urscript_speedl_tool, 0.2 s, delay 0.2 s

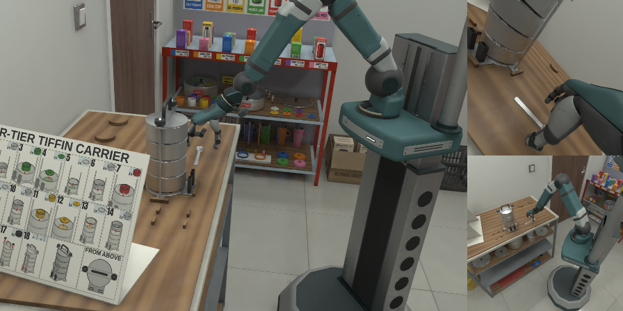R -59 665 1404, -7 100 0, -99 -7 -8, 49, tips 16 2 124, 15 89 124, 6 44 74. Base. Camera 1620, 3 45 90, 100 -6 0

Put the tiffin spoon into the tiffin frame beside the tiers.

speedl(in_tool([-0.028, 0.020, 0.050, 0.01, -0.01, 0.06]), a=5)
rq_move(183)
set_thumb([0.003, 0.032, -0.030])
set_index([0.003, -0.028, 0.002])
set_middle([0.000, 0.000, 0.000])
set_base([0.000, 0.000, 0.00])
